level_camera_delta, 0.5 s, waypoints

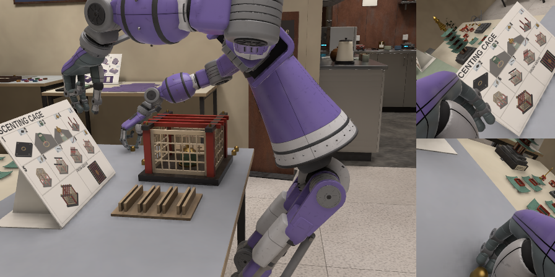R -323 459 1673, 0 100 0, -94 0 -35, 17, tips 15 31 124, 23 64 125, 7 61 126, -10 40 66. L -268 159 914, 0 100 0, 82 0 -57, 24, tips 15 -27 125, 24 -66 125, 6 -66 125, -10 -40 66. Base. Camera 481, -1 25 97, 100 2 0

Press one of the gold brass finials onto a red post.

R500499500500500500498t500499500i500495500m500499499r500500499 L500500500t500500500r500500500 B500500500
